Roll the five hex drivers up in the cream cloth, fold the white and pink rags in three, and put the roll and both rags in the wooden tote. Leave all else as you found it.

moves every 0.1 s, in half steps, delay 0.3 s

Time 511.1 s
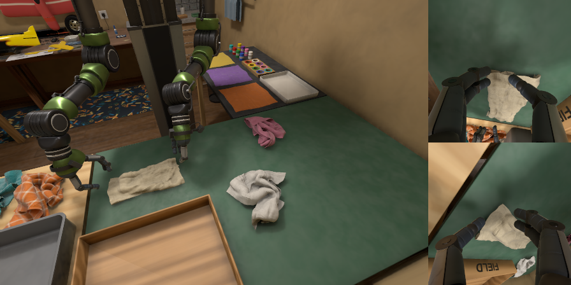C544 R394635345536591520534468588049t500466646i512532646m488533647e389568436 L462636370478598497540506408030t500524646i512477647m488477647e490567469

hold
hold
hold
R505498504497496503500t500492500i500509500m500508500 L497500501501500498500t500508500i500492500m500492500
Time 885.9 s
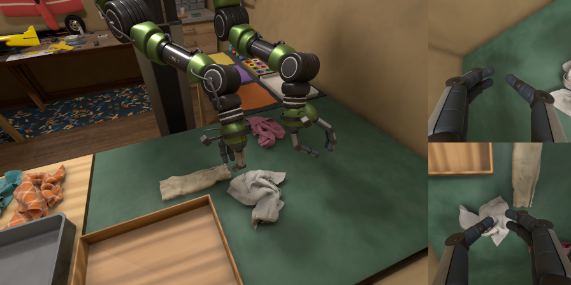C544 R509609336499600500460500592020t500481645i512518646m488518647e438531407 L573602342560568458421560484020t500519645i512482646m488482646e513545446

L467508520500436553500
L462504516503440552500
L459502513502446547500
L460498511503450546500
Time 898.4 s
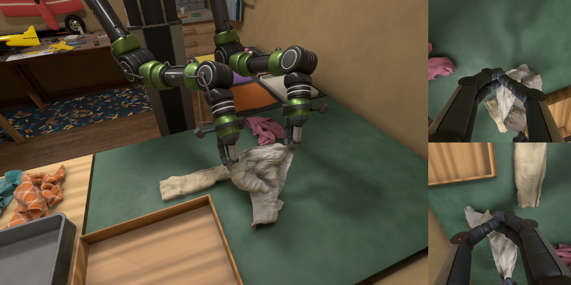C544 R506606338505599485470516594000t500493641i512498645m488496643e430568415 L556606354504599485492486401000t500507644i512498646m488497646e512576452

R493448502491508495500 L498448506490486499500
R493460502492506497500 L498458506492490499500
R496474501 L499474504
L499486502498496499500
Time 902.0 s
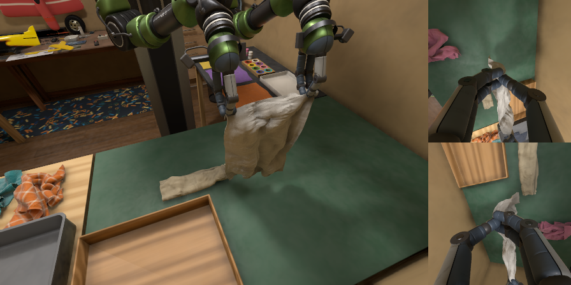C544 R505563337508597476477526594000t500493641i512498645m488496643e430540417 L557563355508597476507475403000t500507644i512498646m488497646e511548454

hold
hold
hold
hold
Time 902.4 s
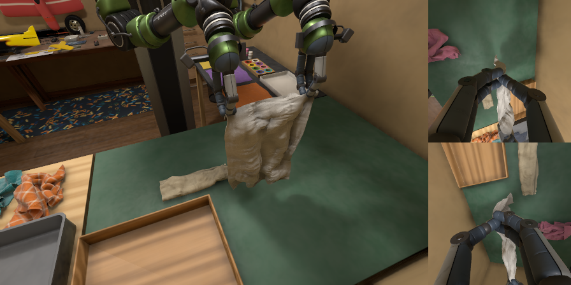C544 R505563337508597476477526594000t500493641i512498645m488496643e430540417 L557563355508597476507475403000t500507644i512498646m488497646e511548454

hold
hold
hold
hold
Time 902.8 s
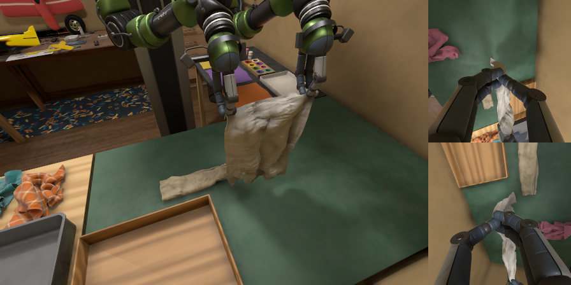C544 R505563337508597476477526594000t500493641i512498645m488496643e430540417 L557563355508597476507475403000t500507644i512498646m488497646e511548454

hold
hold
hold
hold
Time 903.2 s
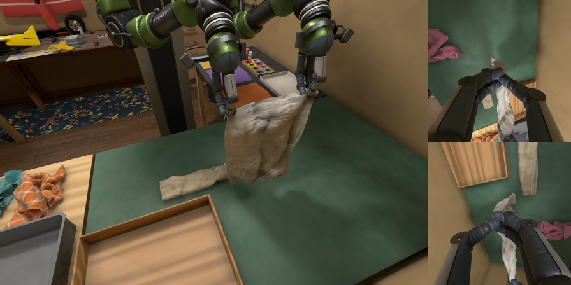C544 R505563337508597476477526594000t500493641i512498645m488496643e430540417 L557563355508597476507475403000t500507644i512498646m488497646e511548454

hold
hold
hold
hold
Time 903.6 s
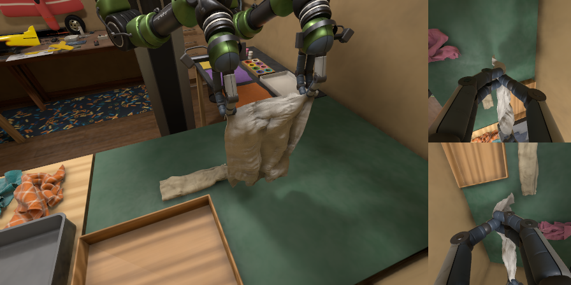C544 R505563337508597476477526594000t500493641i512498645m488496643e430540417 L557563355508597476507475403000t500507644i512498646m488497646e511548454

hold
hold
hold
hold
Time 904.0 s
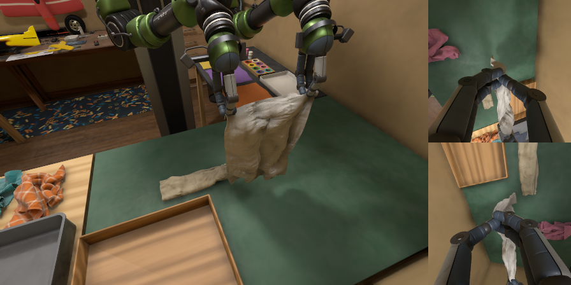C544 R505563337508597476477526594000t500493641i512498645m488496643e430540417 L557563355508597476507475403000t500507644i512498646m488497646e511548454

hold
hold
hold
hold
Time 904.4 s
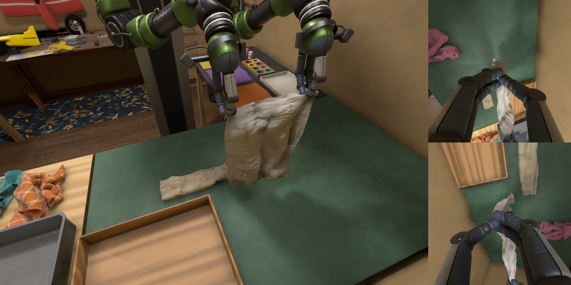C544 R505563337508597476477526594000t500493641i512498645m488496643e430540417 L557563355508597476507475403000t500507644i512498646m488497646e511548454

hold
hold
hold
R492498504 L497498503498500499500
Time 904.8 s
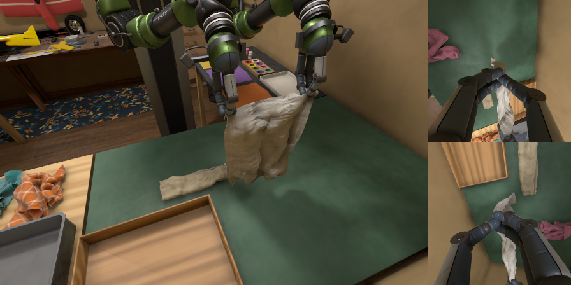C544 R505563337508597476477526594000t500493641i512498645m488496643e430540417 L557563355508597476507475403000t500507644i512498646m488497646e511548454

R490498505499500497500 L495498507
R483498507497500497500 L494498511496500499500
R480498510 L493498514496500499500
R477498511496500499500 L492498516496500499500
R475500510496502499500i500483490 L492498516496498499500
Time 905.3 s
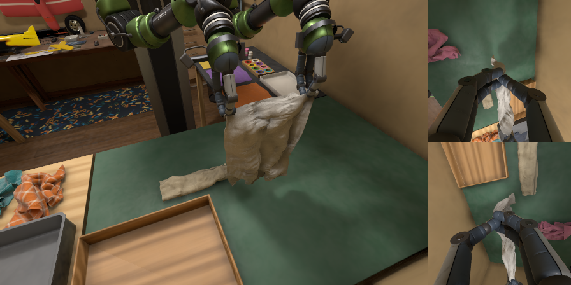C544 R505563338508597476477526594000t500493641i512498645m488496643e430540417 L557563355508597475507475403000t500507644i512498646m488497646e511548454

R478498509496502499500 L495498513496498499500
R483498507 L496498511
R490498505498500499500
hold
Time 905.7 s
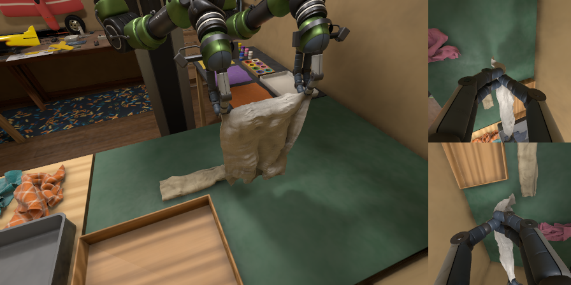C544 R502563339509596474478528593000t500493641i512498645m488496643e427542419 L556563357508596473507473404000t500507644i512498646m488497646e509550457

hold
hold
hold
hold
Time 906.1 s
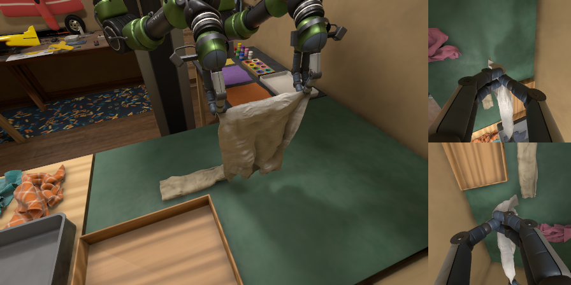C544 R500563340510596472478529593000t500493641i512498645m488496643e425543420 L556563358509596472507472404000t500507644i512498646m488497646e509550458

hold
hold
hold
hold
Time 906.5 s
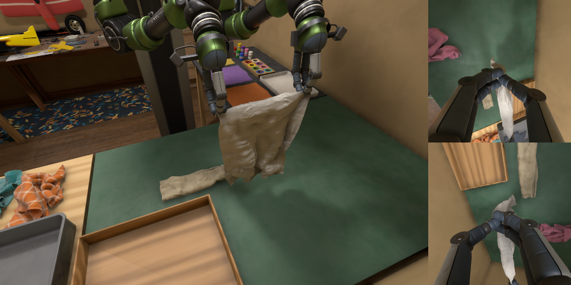C544 R500563340510596472478529593000t500493641i512498645m488496643e425543420 L556563358509596472507472404000t500507644i512498646m488497646e509550458

hold
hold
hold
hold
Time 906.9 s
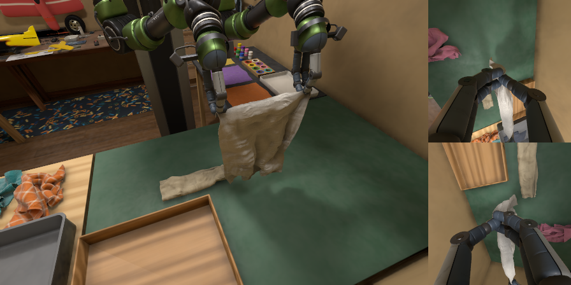C544 R500563340510596472478529593000t500493641i512498645m488496643e425543420 L556563358509596472507472404000t500507644i512498646m488497646e509550458

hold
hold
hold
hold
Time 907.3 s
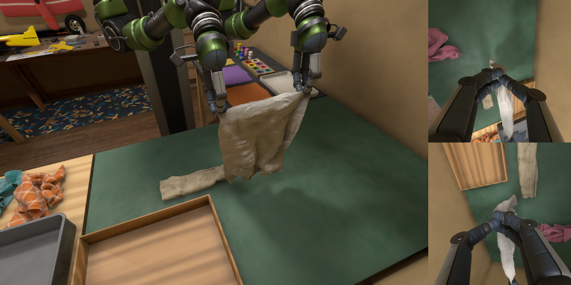C544 R500563340510596472478529593000t500493641i512498645m488496643e425543420 L556563358509596472507472404000t500507644i512498646m488497646e509550458

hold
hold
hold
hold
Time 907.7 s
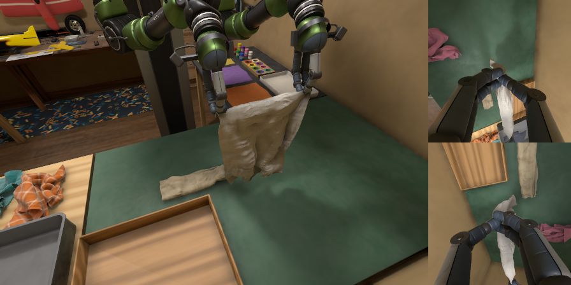C544 R500563340510596472478529593000t500493641i512498645m488496643e425543420 L556563358509596472507472404000t500507644i512498646m488497646e509550458

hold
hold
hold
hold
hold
